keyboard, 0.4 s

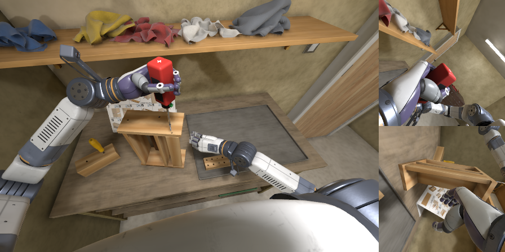R 56 554 354, -21 52 83, -98 -8 -19, 61, tips 15 9 124, 21 85 126, 4 85 126, -12 85 122, -28 88 109. L -35 187 268, 86 -5 -50, -50 12 -86, 9, tips 21 -31 122, 20 -59 123, 7 -50 122, -15 -50 115, -29 -62 110. Base. Head -14 52. Camera 737, 0 79 61, 100 0 0

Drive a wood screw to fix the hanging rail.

R> a6 f3 s50 i15 e4 L> x9
